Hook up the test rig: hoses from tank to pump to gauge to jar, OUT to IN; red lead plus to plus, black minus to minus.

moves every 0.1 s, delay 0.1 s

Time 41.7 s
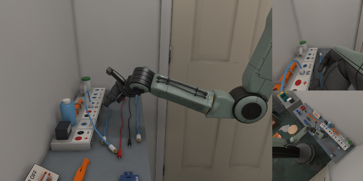C522 R467595457435575514510491599011t523535629i523578631m508552590r487548580e590577410

R503503489503486499500
R502504489502486499500
R502504489502485499500
R502503489503485499500
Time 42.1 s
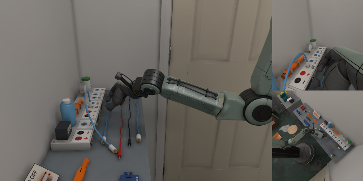C522 R468597451435576502488487598011t523535629i523578631m508552590r487548580e597578409

R503503489503486499500
R502503490502486499500
R502504490502486499500
R502503489502486499500
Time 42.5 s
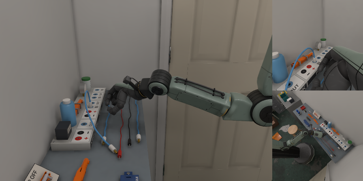C522 R469599446437577491466483593011t523535629i523578631m508552590r487548580e602579409

R502503489502486498500
R502504489502485498500
R502503491502489499500
R501501496501495500500
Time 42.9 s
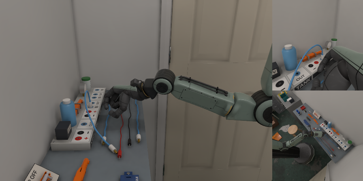C522 R471600441442579481447481583011t523535629i523578631m508552590r487548580e605579409

hold
hold
R500501495501494499500
R501502491502488499500
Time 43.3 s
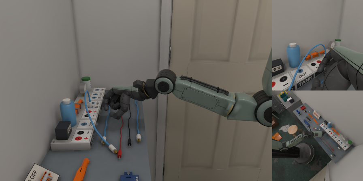C522 R471600439443580479444481580011t523535629i523578631m508552590r487548580e605579409

R502503490503486499500
R502504489503485499500
R502503488502485498500
R501503488502486498500
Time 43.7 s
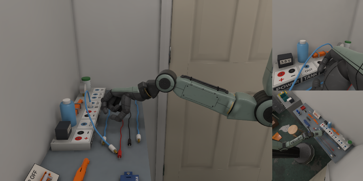C522 R472602434450582471427479565011t523535629i523578631m508552590r487548580e605579409

R501503489502486499500
R501503489502486499500
R501503488502486498500
R502504488503485498500
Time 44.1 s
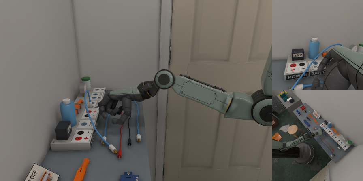C522 R472603429459584464415479547011t523535629i523578631m508552590r487548580e602579410

R502503489503485499500
R501503489502486499500
R501503488502486498500
R501503488502486498500
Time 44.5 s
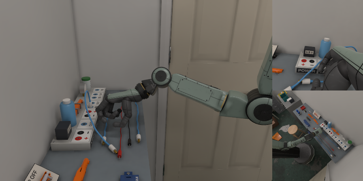C522 R474605423469586460406479526011t523535629i523578631m508552590r487548580e599578412

R500503489502486498500
R501503489502485498500
R501503488502485499500
R501503488503486499500
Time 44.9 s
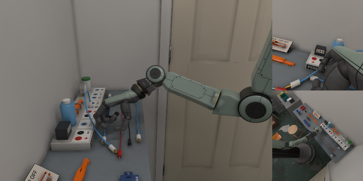C522 R474606418481589458402481504011t523535629i523578631m508552590r487548580e593577414

R501503488503486498500
R501503487502486498500
R501504487502486498500
R501504488502486498500
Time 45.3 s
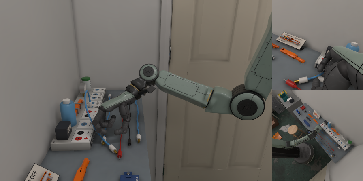C522 R475608412492591458403484482011t523535629i523578631m508552590r487548580e587576416

R501503488503486498500
R501503488503486498500
R501502489502488499500
R501501492501491499500
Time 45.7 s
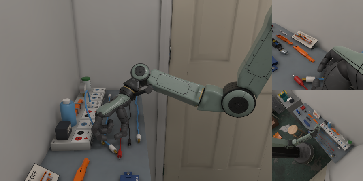C522 R476610407503592462409487461011t523535629i523578631m508552590r487548580e580574417

R500500496500495499500
R500500499500498500500
hold
hold
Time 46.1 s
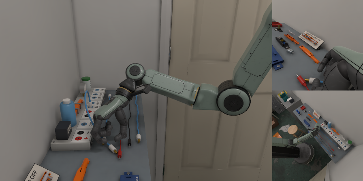C522 R477610405506593463412488455011t523535629i523578631m508552590r487548580e578573418

R499508499498493499500
R499516499496487498500
R498515500497491498500
R499512500499497499500
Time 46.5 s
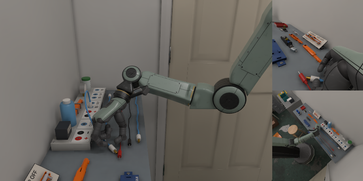C522 R477614405513591461417488445011t523535629i523578631m508552590r487548580e572571420

R501509499
R501507499
R501507500m500501500
Rt500502500i500498500
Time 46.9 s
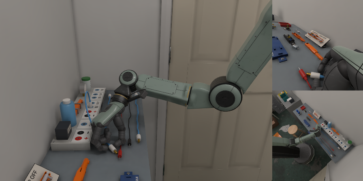C522 R476616405512591461418487444011t523535629i523578631m508552590r487548579e572571420

Rt499505500i500495500
Rt499505500
Ri500495500
Ri501495500
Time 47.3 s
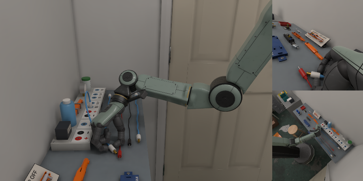C522 R476617405512592462418488444006t522538629i524574631m508553590r486548579e572571420

Ri501495500
Rt500498499i500499499
Rt501508496i502490495m500500498r500500499
Rt502517491i503483490m500500496r500500497
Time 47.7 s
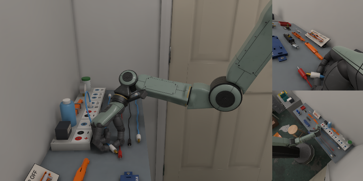C522 R476617405512592462418488444004t522538629i524571631m508553589r486548579e572571420

Rt503523488i505478487r500500497
Rm500500496r500500497
Rt503523488i501480488m500500496r500500497
Rm500500496r500501497
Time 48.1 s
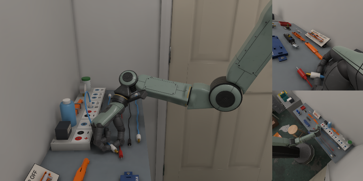C522 R476617405513592462418488444001t522540628i525567629m508553584r486549574e572571420

Rm500500496r500501497
hold
Rt503523488m500500496r500501497
hold
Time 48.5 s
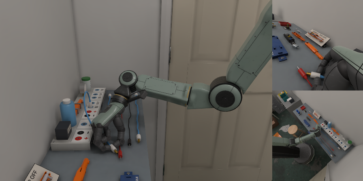C522 R476617405513591461418488444001t522540628i525567630m508553580r486550570e572571420

hold
Rm500501498r500501498
hold
hold
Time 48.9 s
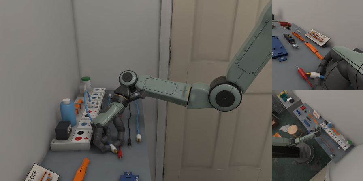C522 R476617405513591461418488444001t522540628i525567630m508554576r486551568e572571420

hold
hold
hold
hold
